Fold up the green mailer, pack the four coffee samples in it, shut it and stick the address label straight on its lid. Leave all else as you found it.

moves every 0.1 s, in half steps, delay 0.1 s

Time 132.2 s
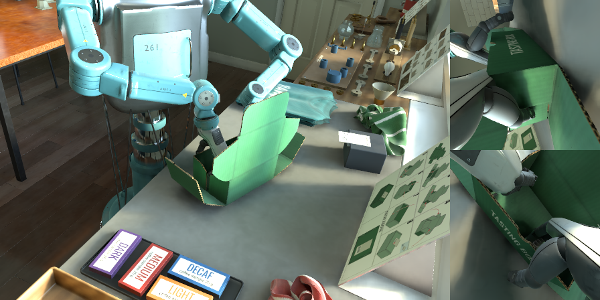C533 R499666479467591526572542444051t515513624i521579625m504580625e426598471 L540664484555558440569509572000t514461623i517449624m501448626e564618591

R491410509486496483500t500498500i500504500m500503500e463448474
R488390512484496477500i500501500e454444475
R491388511484496477500i500499500m500499500
R495424506490496484500
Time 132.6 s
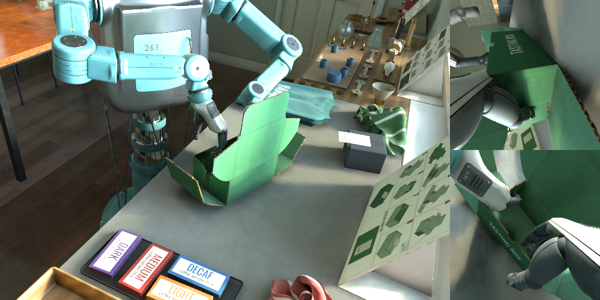C533 R497645481481597514578524443057t515511624i521583625m504583625e417587466 L540664484555558440569509572000t514461623i517449624m501448626e564618591

R498472504i500499500
R500498500
Lt506476490m504512493
hold
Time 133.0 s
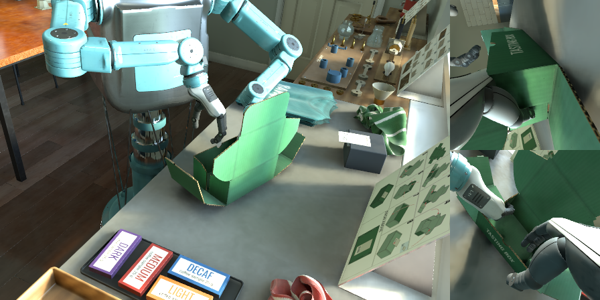C533 R497641482483598512580521443056t515511624i521582625m504582625e416585465 L540664484555558440569509572000t514461623i517449624m502448626e564618591

hold
hold
R503502497
hold
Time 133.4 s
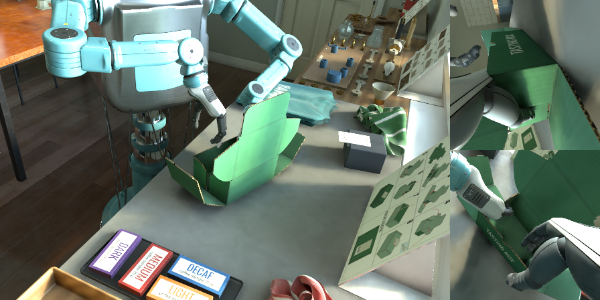C533 R497641482483598512579521443056t515511624i521582625m504582625e416585465 L540664484555558440569509572000t514461623i517449624m505448625e564619591

R501502498
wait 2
R478490461t500505500i500495500m500496500
R455480425498498499500m500495500
R449478415498492495500t500505500i500495500m500495500
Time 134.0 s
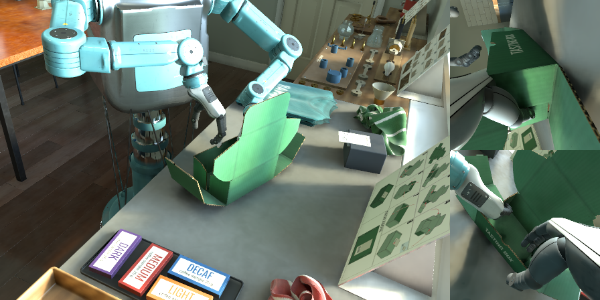C533 R495641479483598512579521443054t515512624i521581625m504582625e414585465 L540664484555558440569509572000t514461623i517449623m505448625e564619591

R453480424496482489500t500504500i500495500m500495500
R459482435494470480500t500501500i500499500m500499500e415498499 L504512502
R464486444493460473500t500507499i500495499m500498499e408502504
R465490447492454470500t500499500i500499500m499500500
